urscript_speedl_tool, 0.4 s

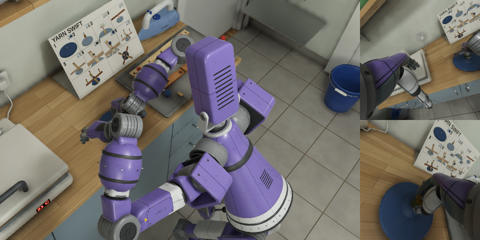R -144 1398 1047, 0 100 1, -54 0 84, 32, tips 14 23 124, 25 69 125, 6 70 126, -10 42 56. L -156 1129 740, 0 100 0, 87 0 -50, 96, tips 15 12 123, 21 -106 124, 4 -106 125, -13 -107 122. Base. Camera 1465, 6 80 60, 100 -8 0

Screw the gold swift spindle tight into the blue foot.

speedl(in_tool([-0.001, -0.004, -0.001, 0.01, 0.02, -2.07]), a=5) # right
rq_move(166) # right
set_thumb([0.000, 0.000, 0.000]) # right
set_index([-0.002, 0.004, 0.000]) # right
set_middle([0.000, 0.003, -0.002]) # right
set_ring([0.000, -0.005, 0.022]) # right
speedl(in_tool([0.000, 0.000, 0.000, 0.00, 0.00, 0.00]), a=5) # left
rq_move(0) # left
set_thumb([0.000, 0.000, 0.000]) # left
set_index([0.000, 0.000, 0.000]) # left
set_middle([0.000, 0.000, 0.000]) # left
set_ring([0.000, 0.000, 0.000]) # left
set_base([0.000, 0.000, 0.000])
